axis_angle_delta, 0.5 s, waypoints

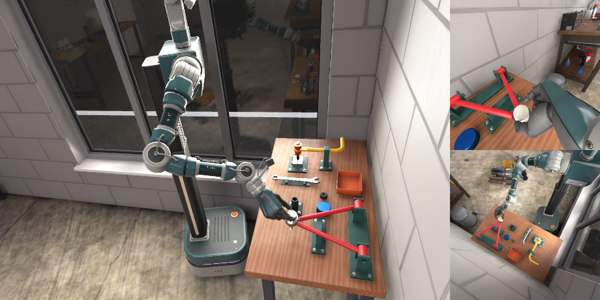R 400 -536 120, 65 7 -76, 11 -99 0, 29, tips 15 15 125, 15 73 125, 7 45 63, -10 42 57, -22 42 52. Base. Camera 287 -1335 1010, -8 81 -58, 99 0 -14

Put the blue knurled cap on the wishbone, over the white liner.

position: -3.0 -0.1 2.9; rotation: 0.37 -0.79 0.49 0.1; gripper: 3.2; thumb: 0.0 -0.1 0.0; index: 0.0 0.6 0.0; middle: 0.0 -0.1 1.1; ring: 0.0 -0.2 0.7; little: 0.0 -0.1 0.6
base: 0.0 0.0 0.0
